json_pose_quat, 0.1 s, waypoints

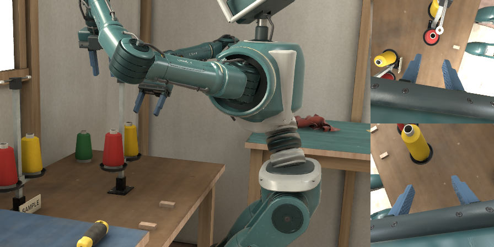R 425 -129 225, 15 56 -81, 97 -26 0, 74. L 435 202 390, -1 -27 -96, -100 0 1, 42. Base. Camera -166 1551 550, 25 -95 -20, -96 -27 4
{"right": {"position": [0.425, -0.129, 0.225], "rotation": [0.185, -0.756, -0.579, -0.242], "gripper": 0.074}, "left": {"position": [0.435, 0.202, 0.390], "rotation": [0.100, 0.700, -0.701, 0.093], "gripper": 0.042}, "base": [0.000, 0.000, 0.000]}

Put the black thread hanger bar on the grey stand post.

{"right": {"position": [0.424, -0.129, 0.225], "rotation": [0.189, -0.757, -0.578, -0.239]}, "left": {"position": [0.436, 0.234, 0.350], "rotation": [0.098, 0.700, -0.701, 0.091]}}
